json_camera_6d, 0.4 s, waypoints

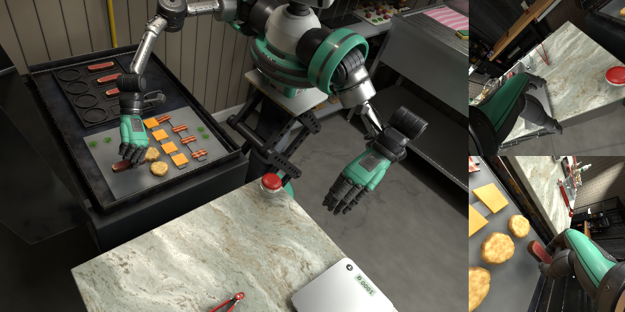R -306 14 1016, -47 76 45, 57 65 -49, 14, tips 15 28 124, 15 69 125, 7 44 68, -10 40 61, -22 40 55. L 269 91 873, -14 68 72, 76 -40 52, 96, tips 15 12 123, 21 -106 124, 4 -106 125, -13 -107 122, -28 -104 102. Base. Camera 848, 14 -68 -72
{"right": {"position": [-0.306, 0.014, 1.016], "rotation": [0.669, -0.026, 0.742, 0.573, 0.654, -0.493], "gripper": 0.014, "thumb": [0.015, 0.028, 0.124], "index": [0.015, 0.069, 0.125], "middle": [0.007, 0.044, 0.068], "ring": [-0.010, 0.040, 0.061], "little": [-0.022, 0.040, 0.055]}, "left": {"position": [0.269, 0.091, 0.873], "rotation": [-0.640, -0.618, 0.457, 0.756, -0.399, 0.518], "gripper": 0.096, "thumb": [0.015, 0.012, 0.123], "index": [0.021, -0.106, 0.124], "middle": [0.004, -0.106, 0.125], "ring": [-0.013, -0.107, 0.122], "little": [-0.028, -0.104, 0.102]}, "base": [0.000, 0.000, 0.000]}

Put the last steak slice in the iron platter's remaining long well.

{"right": {"position": [-0.325, -0.067, 1.083], "rotation": [0.671, -0.032, 0.741, 0.577, 0.650, -0.495], "gripper": 0.000, "thumb": [0.015, 0.033, 0.123], "index": [0.015, 0.063, 0.124], "middle": [0.007, 0.044, 0.067], "ring": [-0.010, 0.042, 0.059], "little": [-0.022, 0.040, 0.053]}, "left": {"position": [0.269, 0.090, 0.873], "rotation": [-0.640, -0.617, 0.458, 0.756, -0.399, 0.519], "gripper": 0.096, "thumb": [0.015, 0.012, 0.123], "index": [0.021, -0.106, 0.124], "middle": [0.004, -0.106, 0.125], "ring": [-0.013, -0.107, 0.122], "little": [-0.028, -0.104, 0.102]}, "base": [0.000, 0.000, 0.000]}
